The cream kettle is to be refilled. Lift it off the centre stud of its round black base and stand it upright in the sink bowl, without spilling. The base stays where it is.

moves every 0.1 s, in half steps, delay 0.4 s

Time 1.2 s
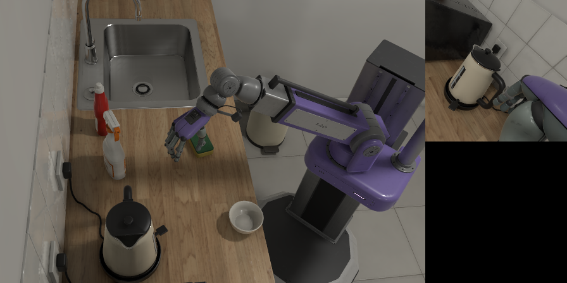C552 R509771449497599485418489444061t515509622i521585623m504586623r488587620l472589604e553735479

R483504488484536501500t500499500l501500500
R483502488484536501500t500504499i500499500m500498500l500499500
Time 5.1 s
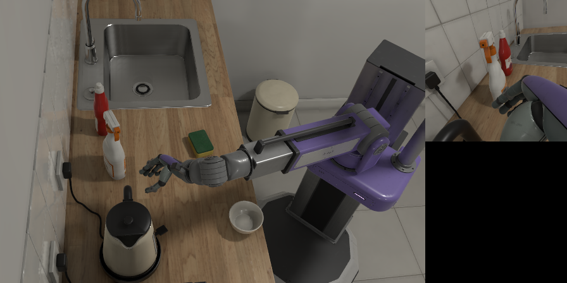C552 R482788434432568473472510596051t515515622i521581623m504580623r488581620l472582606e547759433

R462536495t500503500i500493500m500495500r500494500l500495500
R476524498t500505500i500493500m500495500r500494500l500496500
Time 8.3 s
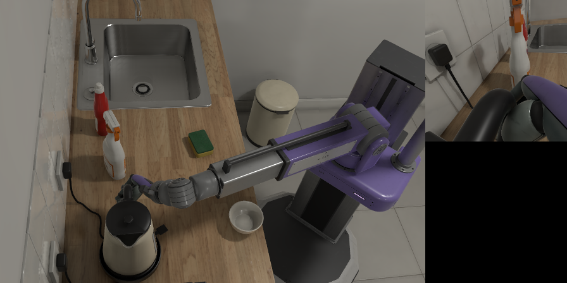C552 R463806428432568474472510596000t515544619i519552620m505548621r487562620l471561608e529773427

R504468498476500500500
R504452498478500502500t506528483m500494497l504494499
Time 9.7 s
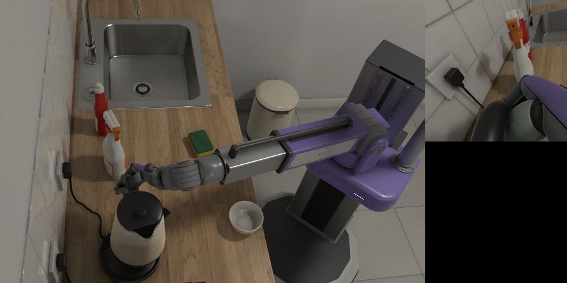C552 R463791427428558462471524593000t512543619i519550619m504551622r488569621l472574608e532761432

R537490587484500495500l500490500
R542490600483500492500l500489500
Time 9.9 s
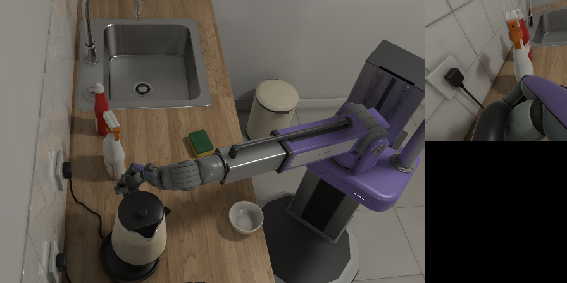C552 R463791427428558462471524593000t512543619i519550619m505551622r488570620l472575608e532761432

R543488608483500492500
R541490610484502495500
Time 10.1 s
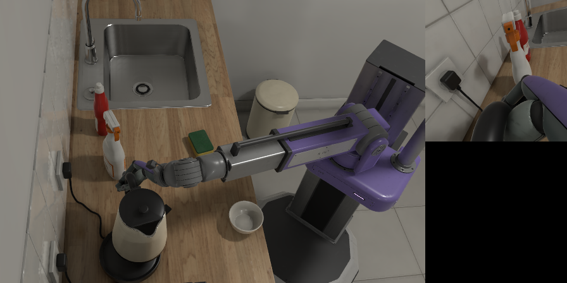C552 R464790431428558462471524592000t513543620i519550619m506551622r487571621l471575608e534761435

R539492610
R535492609488504495500t510528484l499489500
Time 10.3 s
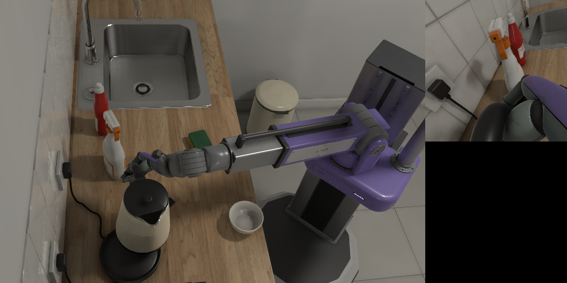C552 R468790439428557461471527592000t513543620i519550619m506551622r487571621l471575608e537761444

R529490611488506495500
R522492612490506495500t511529484
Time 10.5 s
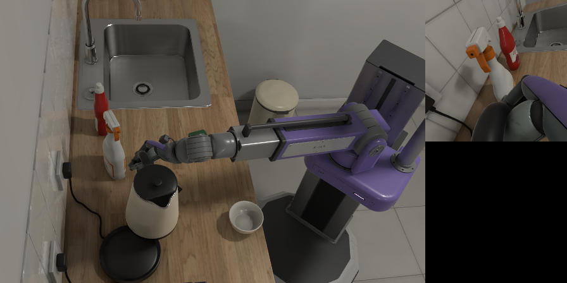C552 R472790450428556458471530591000t513542620i519550619m506550622r487571621l471575608e542761454

R518492614490508495500
R512494613490512495500m499491495
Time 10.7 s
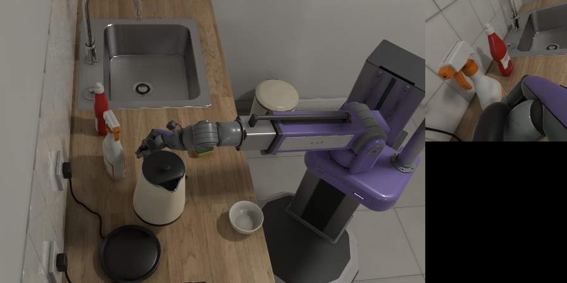C552 R476789462427554458471531590000t513542620i519550619m506550622r487571621l471575608e546761464

R506494613491512493500
R500496614493512493500t511529483l499488500
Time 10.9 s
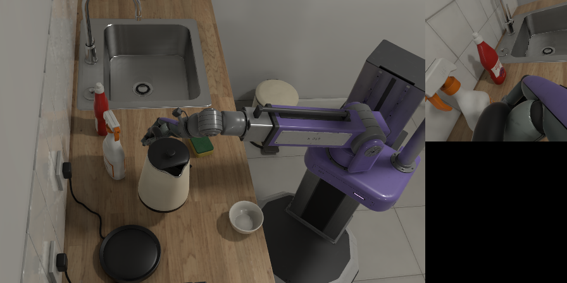C552 R478789474427553458472533590000t513542620i519550619m506550622r487571621l471575608e550761474

R498496614493512493500r500487496
R498496614493514493500t512529483
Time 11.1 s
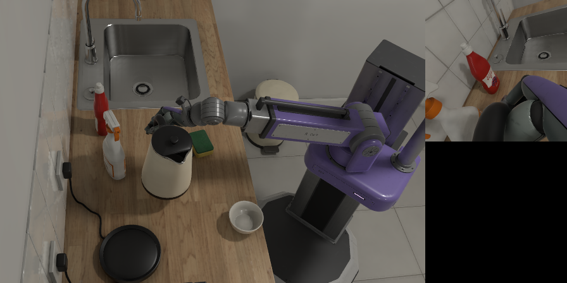C552 R480789485425553459474533591000t513542620i519550619m506550622r487571621l471575608e552761483

R498496612490512495500
R498498612490512495500r501488496
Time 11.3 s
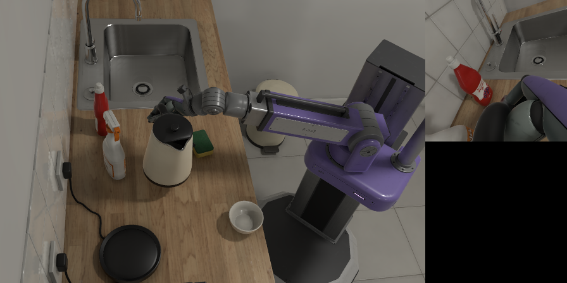C552 R480789497424553462478534592000t513542620i519550619m506550622r487571621l471575608e552762491

R499500610492510495500
R499500610492510495500r500489497
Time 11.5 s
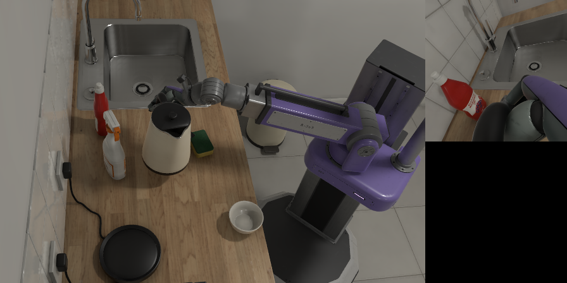C552 R480790510423553465481533592000t513542620i519550619m506550622r487571621l471575608e551762500

R498498612490510495500
R498498612490510495500m499491494
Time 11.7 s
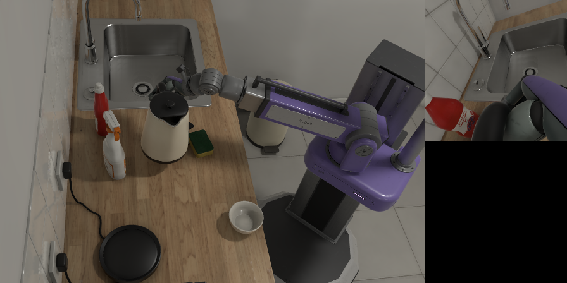C552 R479790522421553468485534593000t514542620i519550619m506550622r487571620l471575608e549762508

R497500610490510495500t512529483
R496500612490512495500
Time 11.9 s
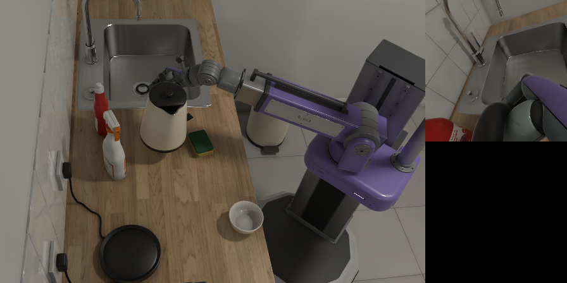C552 R478791534420553471488534593000t514542620i519550619m506550622r488571620l471575608e548762516

R496500612490512495500
R498498612490510497500
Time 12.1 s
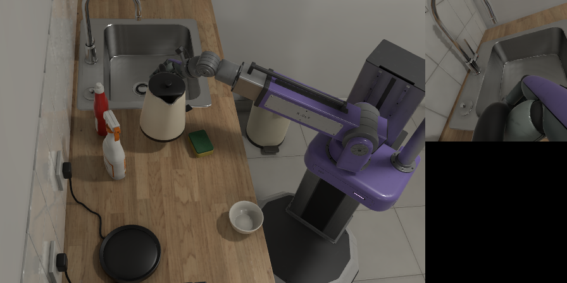C552 R478791546420553473491534594000t514542620i519550619m506550622r487571620l471575608e547763525

R497498610490510497500
R497500610492510495500t513529483
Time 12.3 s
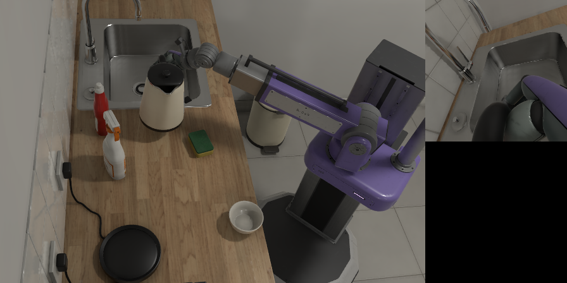C552 R477792558419553476494534594000t514542620i519550619m506550621r487571620l471575608e545763534

R497500610490510495500m499491495
R497500610490510497500
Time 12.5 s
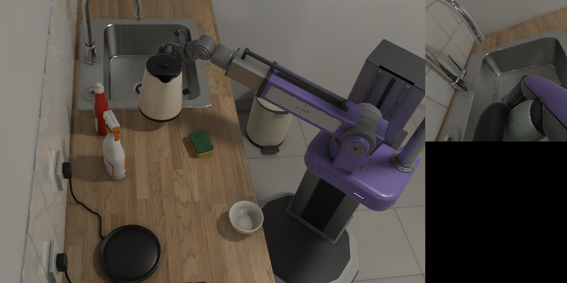C552 R476793570418553479498534594000t514542620i519550619m506550621r487571620l471575608e543763543

R497504608490510497500
R495518602490510497500m497493497r500490497l499490500
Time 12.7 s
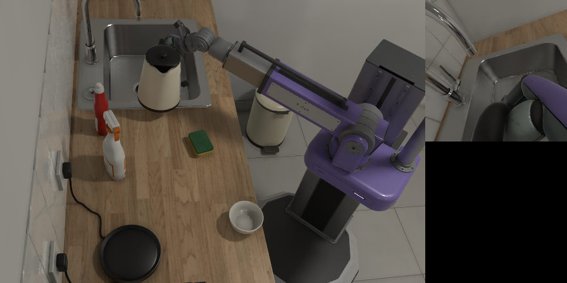C552 R476793582417553481500534594000t514542620i519550619m506550621r487571620l471575608e541764552

R494536594490508497500
R492564574490506497500t512530482l499489500
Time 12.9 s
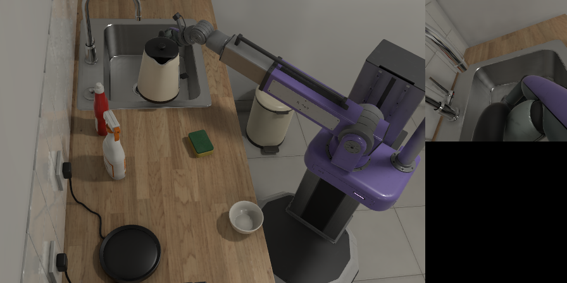C552 R475794594417554484504534594000t514542620i519550619m507550621r487571620l471575608e539764562

R490584551490504495500m500492495r501491497
R492598527m501491495r501492498
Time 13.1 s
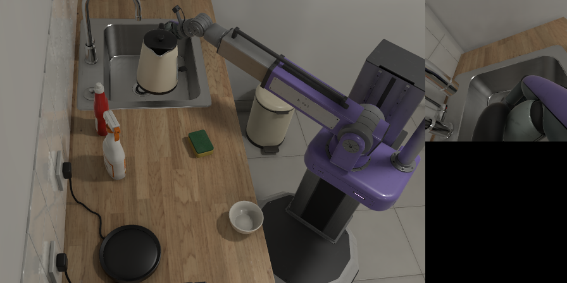C552 R474795606417554486507534594000t515542620i519549619m508550621r487571620l471575608e537765571

R491604513488502495500
R491608507r500494498
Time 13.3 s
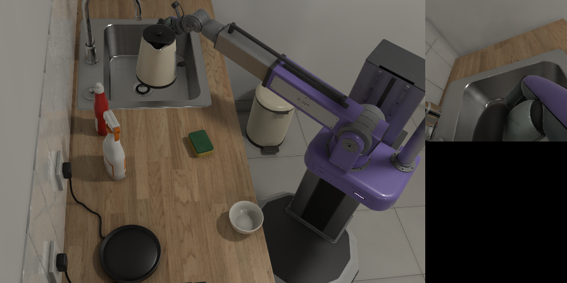C552 R473800616416554488509535593000t514542620i519550619m504551622r487571620l470575608e535768580

R491602507488502495500
R492592505
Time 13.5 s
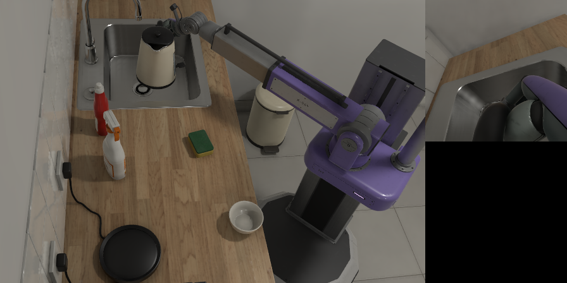C552 R472809623417554489511535593000t513542620i519549619m503551622r487570620l469575608e533776585

R494574503
R498554502488500495500
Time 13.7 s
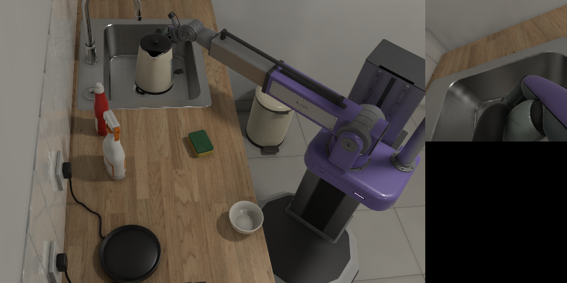C552 R471821625417555489511535593000t513542620i519549619m503551622r487570619l469575608e532786587

R500530502
R502510500t512530482m502490494r500495499l502489500
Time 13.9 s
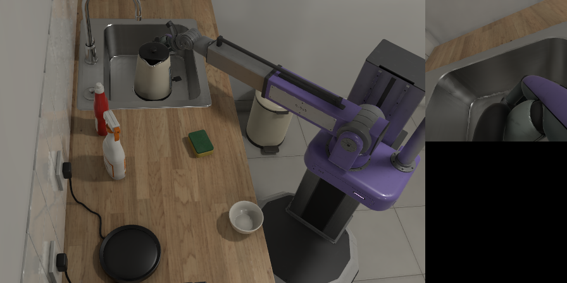C552 R470833626417555489512535593000t513542620i519549619m503551622r487570619l469575608e530796589

hold
Rm500491495
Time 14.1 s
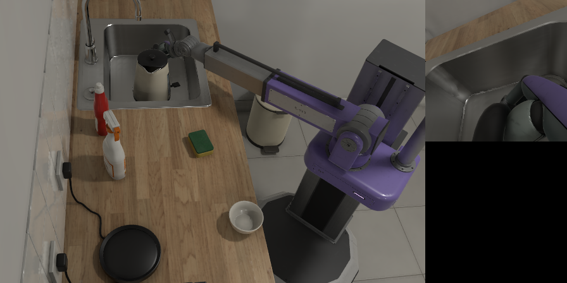C552 R468842627417555490512535593000t513542620i519549619m503551622r487570619l469576608e529803589

R502492498t512530482m497493496l502487500
Rr499492498
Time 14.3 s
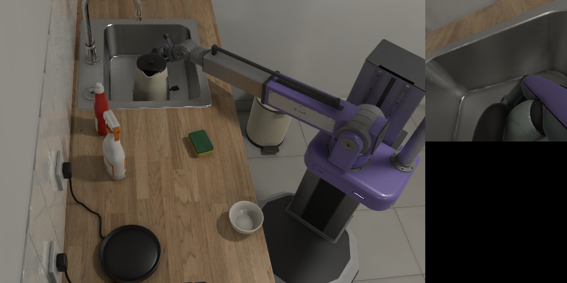C552 R468846627418556489512536593000t513542620i519549619m503551622r487570619l469576608e528807590

R502496498
R502500498
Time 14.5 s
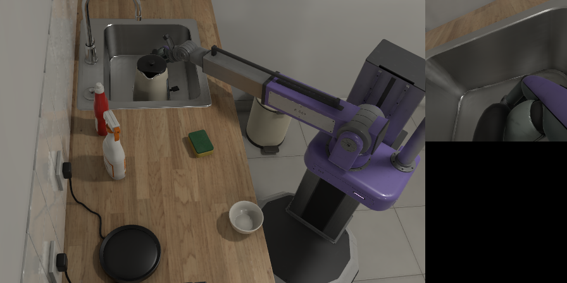C552 R468847627418556489512536593000t514542620i519549619m508550621r487572620l470577607e528808590

R502504498t512530482m500492496
R504504498492500499500l504486500
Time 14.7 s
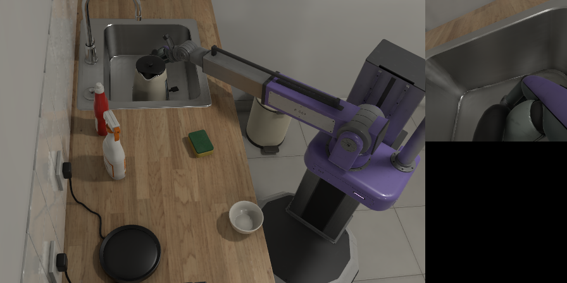C552 R468847627418556489512536593000t514542620i519549619m506550621r487573620l469578607e528808590

R504504498494500499500
R504504498498500500500
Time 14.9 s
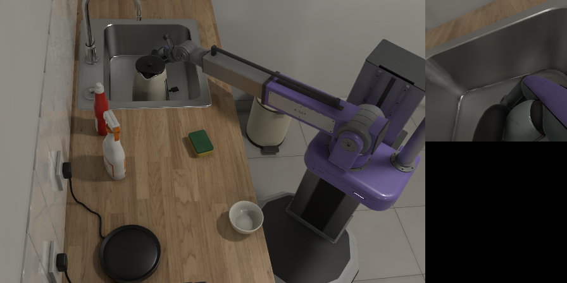C552 R468847627418556489512536593000t514542620i519549619m505551621r487573620l468577607e528808590

R502506498500502498500
R502492498490500497500
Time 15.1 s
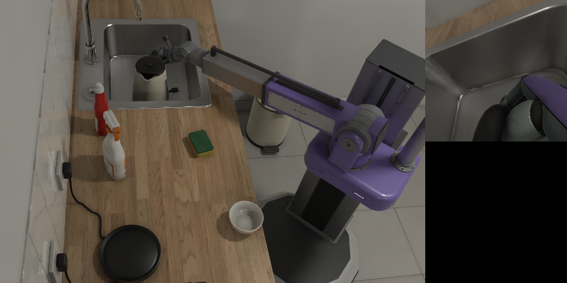C552 R468849627418556489512536593000t513542620i519549619m505551621r486573619l468577607e528809590

R500492498488500497500m500492496l505489500
Rt511530482
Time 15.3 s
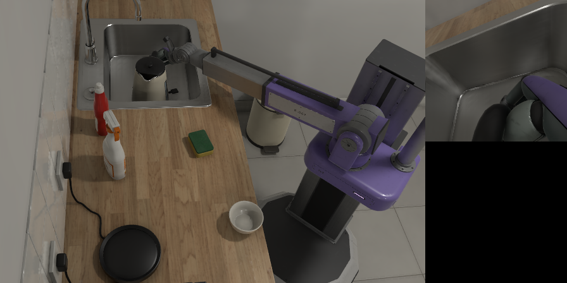C552 R468849627418556490512535593000t514542620i519549619m505550621r486572619l468576607e528810590

Rt511530482m501491495
Rt511530482l506489500
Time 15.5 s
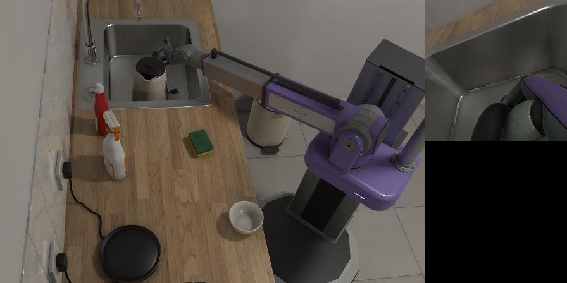C552 R469850627417556491512532594000t514542620i519550619m505550621r486571619l468575607e528811589

Rr500495499
R500498498502500500500t508523488i501489495m500493496r500496499l504492500
